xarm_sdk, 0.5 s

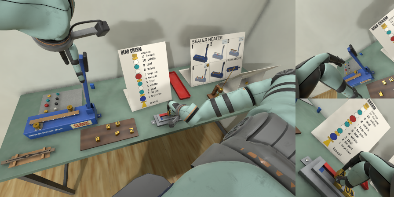R 341 -401 65, 18 -6 -98, 93 -30 19, 8, tips 13 25 104, 13 54 105, 5 38 53. L 434 -75 426, 0 0 -100, -100 0 0, 81, tips 13 10 103, 18 -89 104, 3 -90 105. Base. Camera 79 -49 661, 52 -40 -76, -59 -81 3
right.set_servo_cartesian([340.7, -401.4, 64.9, 169.0, 0.1, 72.2])
right.set_gripper_position(86)
right.move_thumb(13.0, 25.3, 104.4)
right.move_index(12.6, 54.2, 105.4)
right.move_middle(5.3, 38.0, 52.9)
left.set_servo_cartesian([434.3, -74.9, 426.3, -179.9, 0.0, -90.0])
left.set_gripper_position(850)
left.move_thumb(12.7, 10.3, 103.3)
left.move_index(17.8, -89.0, 104.3)
left.move_middle(3.4, -89.5, 105.2)
base.move(0.0, 0.0, 0.0)

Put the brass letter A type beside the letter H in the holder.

right.set_servo_cartesian([339.6, -400.9, 48.6, 168.8, 0.7, 72.7])
right.set_gripper_position(0)
right.move_thumb(13.8, 33.9, 102.0)
right.move_index(13.7, 45.9, 102.7)
right.move_middle(5.3, 38.0, 52.8)
left.set_servo_cartesian([434.2, -74.9, 426.2, -179.9, 0.0, -90.0])
base.move(0.1, 0.0, 0.0)
